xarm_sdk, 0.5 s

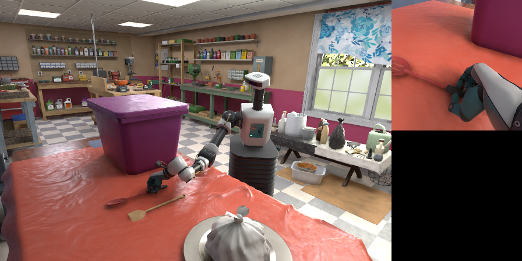R 588 -591 3, 33 -33 -89, -71 -71 0, 6, tips 18 31 106, 18 61 108, 6 43 70, -10 41 61, -21 40 56. Camera 1655 -243 661, -95 -10 -28, -11 99 1
arm.set_servo_cartesian([588.1, -590.5, 3.0, -179.8, -27.6, -45.0])
arm.set_gripper_position(56)
arm.move_thumb(18.1, 31.0, 106.5)
arm.move_index(17.9, 61.2, 107.8)
arm.move_middle(6.2, 43.5, 69.8)
arm.move_ring(-10.0, 40.9, 60.9)
arm.move_little(-20.9, 39.5, 56.1)

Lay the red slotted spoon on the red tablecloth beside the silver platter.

arm.set_servo_cartesian([587.9, -590.7, 58.7, -179.9, -27.9, -45.2])
arm.set_gripper_position(0)
arm.move_thumb(17.9, 42.0, 100.9)
arm.move_index(20.3, 48.6, 101.6)
arm.move_middle(6.3, 43.5, 64.0)
arm.move_ring(-9.9, 42.2, 56.6)
arm.move_little(-21.2, 40.6, 52.3)
